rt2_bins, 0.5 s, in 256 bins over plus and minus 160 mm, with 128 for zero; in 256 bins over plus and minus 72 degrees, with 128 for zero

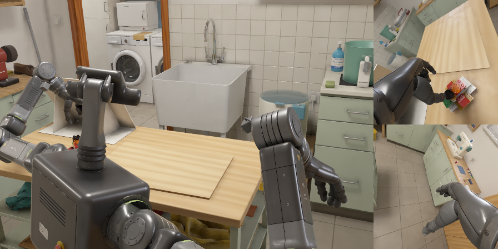R 328 -405 233, 0 0 -100, 98 -20 0, 96, tips 15 -12 123, 21 106 124, 4 106 125, -13 107 122, -28 104 102. L 300 573 160, 2 -1 -100, -83 56 -2, 38, tips 15 -10 124, 15 -84 125, 7 -43 72, -10 -40 62, -21 -39 56. Base. Camera -296 -776 687, 60 71 -36, 76 -65 -3

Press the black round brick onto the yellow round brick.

0 128 128 128 128 128 128 0 128 128 128 128 128 128 128 128 128 128 128 128 128 128 128 166 69 130 129 130 128 150 128 128 128 128 128 128 128 128 128 128 128 131 128 128 130 128 128 128
